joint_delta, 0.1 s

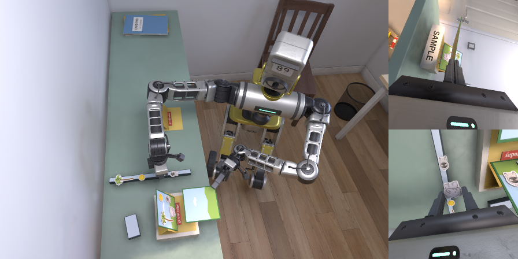R joints 115 66 -108 88 -80 95 -95, 452 -402 111, 0 0 -100, 90 44 0, 40. L joints 79 -2 -107 103 -17 -83 14, 459 -167 100, 90 -43 0, 1 0 100, 0. Torso joints 305. Base. Camera 892 -221 1142, -55 -7 -83, -21 98 6

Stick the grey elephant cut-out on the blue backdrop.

R513441525483528529548494 L500500500500500500500499 B500500500
